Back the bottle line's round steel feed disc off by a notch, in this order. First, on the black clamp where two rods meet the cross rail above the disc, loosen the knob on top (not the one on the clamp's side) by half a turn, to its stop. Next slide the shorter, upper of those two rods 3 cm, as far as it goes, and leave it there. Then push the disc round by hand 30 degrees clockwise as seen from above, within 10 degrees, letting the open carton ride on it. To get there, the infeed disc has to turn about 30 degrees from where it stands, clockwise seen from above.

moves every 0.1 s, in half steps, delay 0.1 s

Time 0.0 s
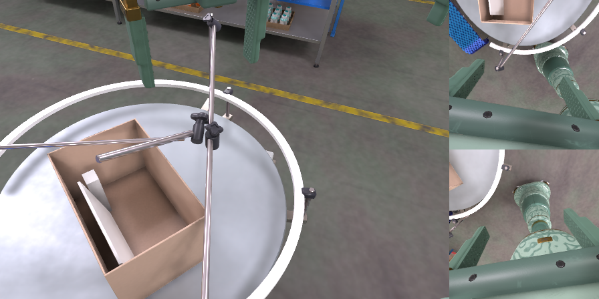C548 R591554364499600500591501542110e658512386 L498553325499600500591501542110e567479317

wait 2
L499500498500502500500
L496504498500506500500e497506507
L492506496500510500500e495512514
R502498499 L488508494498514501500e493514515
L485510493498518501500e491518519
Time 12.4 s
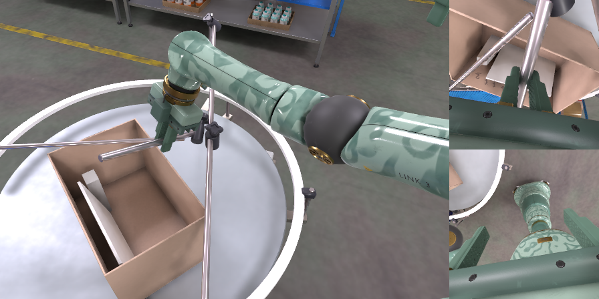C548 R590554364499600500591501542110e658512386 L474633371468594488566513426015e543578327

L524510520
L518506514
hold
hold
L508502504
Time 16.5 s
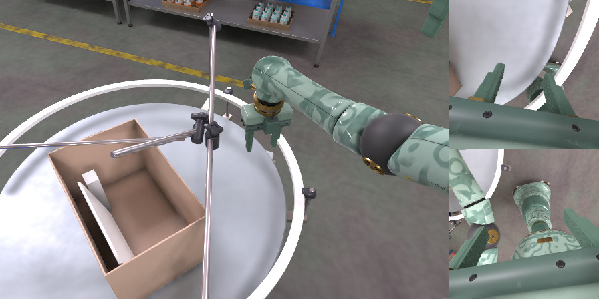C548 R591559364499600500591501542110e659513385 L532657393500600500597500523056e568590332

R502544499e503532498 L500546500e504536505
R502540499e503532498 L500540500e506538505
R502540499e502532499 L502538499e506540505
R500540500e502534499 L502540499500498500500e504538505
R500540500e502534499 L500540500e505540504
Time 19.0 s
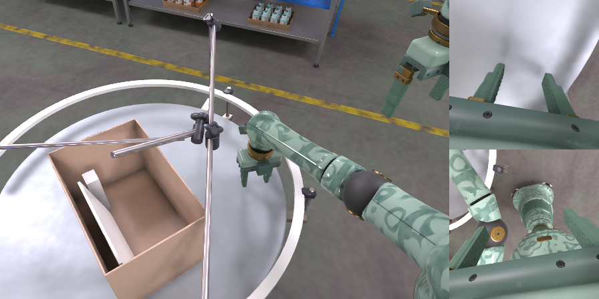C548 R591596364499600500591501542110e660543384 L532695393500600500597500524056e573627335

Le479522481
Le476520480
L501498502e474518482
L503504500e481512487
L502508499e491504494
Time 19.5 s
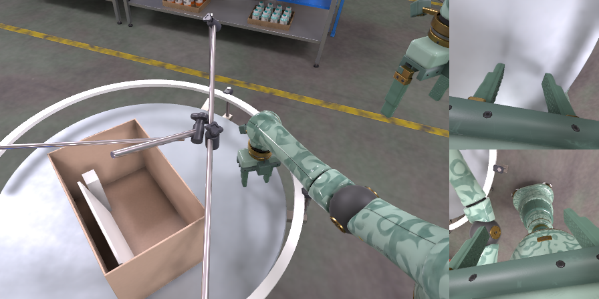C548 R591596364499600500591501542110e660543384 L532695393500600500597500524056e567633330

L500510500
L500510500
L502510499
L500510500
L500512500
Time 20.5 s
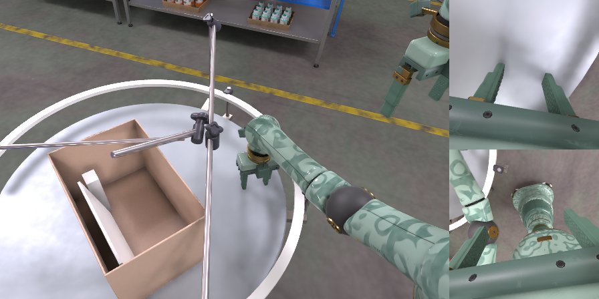C548 R590596364499600500591501542110e660543384 L532698394501600500597499524056e566633330

hold
hold
L500510500
L500520497500502500500
L501522487500504500500
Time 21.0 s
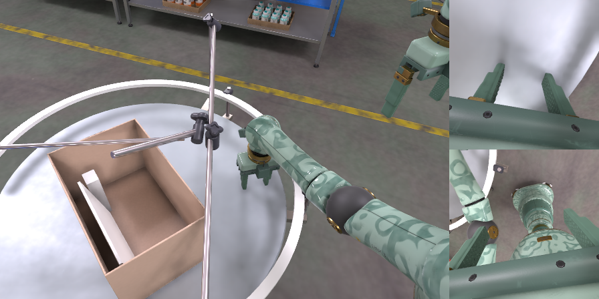C548 R591596364499600500591501542110e660543384 L532698394501600501597499524056e566633330

L503522473498510501500
L503522453497516500500
L503522436498520501500
L501522423498524501500
L498522412496526501500e522554435
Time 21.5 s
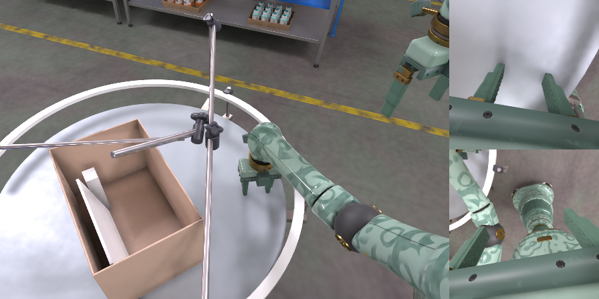C548 R591596364499600500591501542110e660543384 L533698386501600502599499512056e570639325

L493522409496528501500e513552429
L486520406497528502500
L481520410498528501500
L478520415498526501500
L476520423498524501500
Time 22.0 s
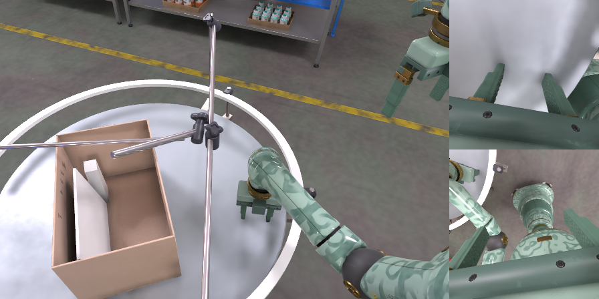C548 R591596364499600500591501542110e660543384 L530698364501600501599499485056e573651308

L475520432498522501500
L477520445498518501500
L483520460498512501500e493512466
L491520477
L496518488
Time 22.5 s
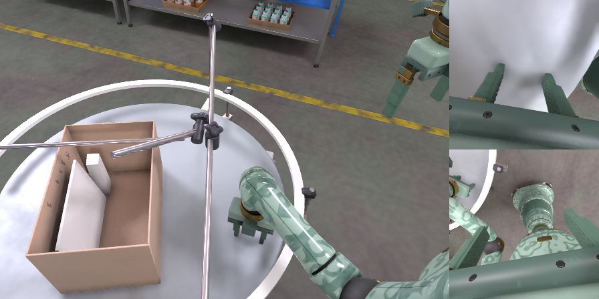C548 R591596364499600500591501542110e660543384 L525698351501600501595499469056e570656296

hold
hold
L499486496
L499454496
L499426498e448498483
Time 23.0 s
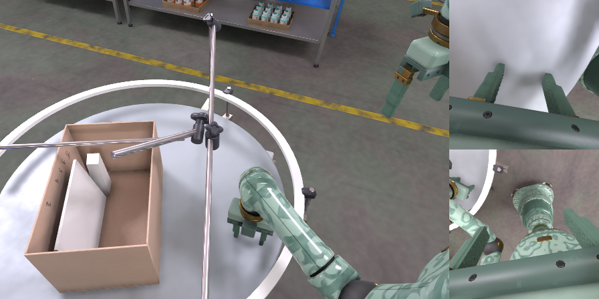C548 R591596364499600500591501542110e660543384 L525696350501600500595499469056e569657295

L498416501e408490468
L501420504e360470451
L501430502e353452451
L501452494e394456466
L502476496e453478487
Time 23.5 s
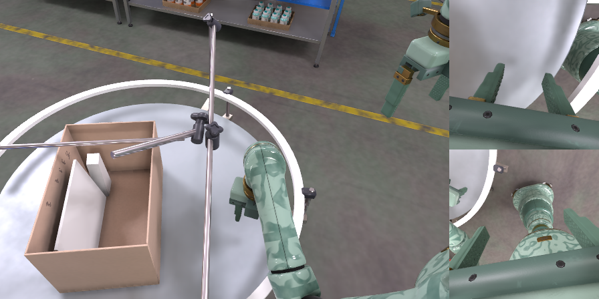C548 R590596364499600500591501542110e660543384 L525677350499600500595501469056e543651286

Le486494498
hold
hold
hold
hold
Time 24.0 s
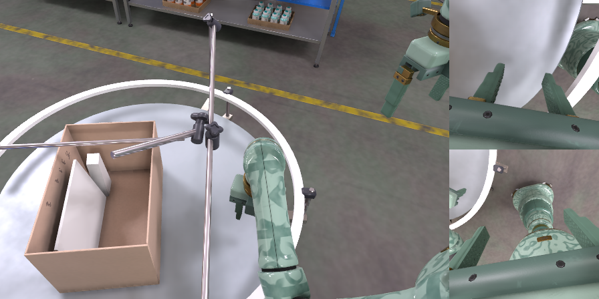C548 R591596364499600500591501542110e660543384 L525675350500600500595500469056e537648284

L500500500
hold
L499500498
hold
hold
hold
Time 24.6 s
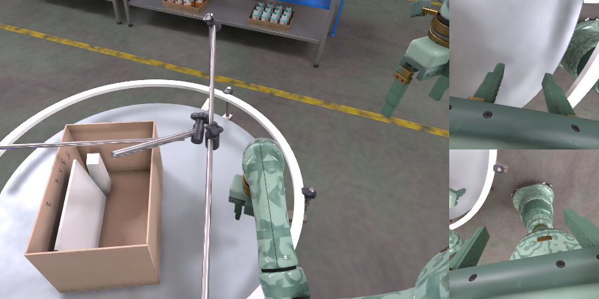C548 R591596364499600500591501542110e660543384 L525675350500600500595500469056e537648284

hold
hold
hold
hold
hold
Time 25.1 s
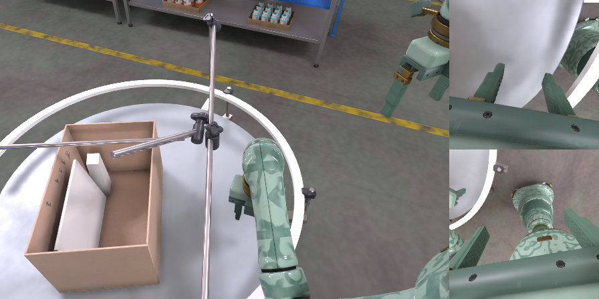C548 R591596364499600500591501542110e660543384 L525675350500600500595500469056e537648284

hold
hold
hold
hold
hold
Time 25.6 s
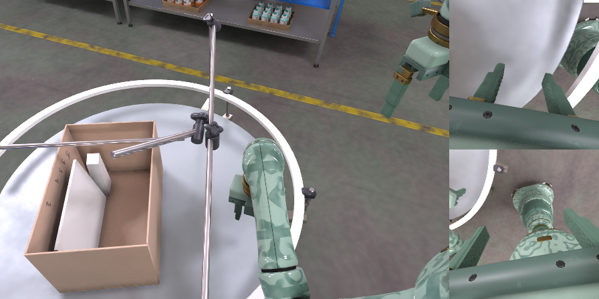C548 R591596364499600500591501542110e660543384 L525675350500600500595500469056e537648284

done
